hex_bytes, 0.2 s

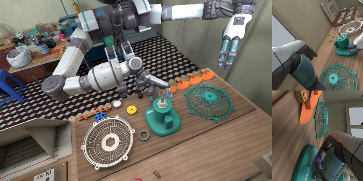R 57 591 424, 1 58 -81, 100 0 1, 10, tips 24 36 133, 26 77 135, 9 56 79. L 339 393 518, -7 98 -16, 41 17 89, 119, tips 22 14 152, 30 -130 154, 6 -130 154. Base. Camera 1454, -10 73 67, 99 13 0

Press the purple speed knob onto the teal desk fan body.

81A8518169907F7914FFF800800800800800800800800800800800800800800800000800800800800800800800800800800800800
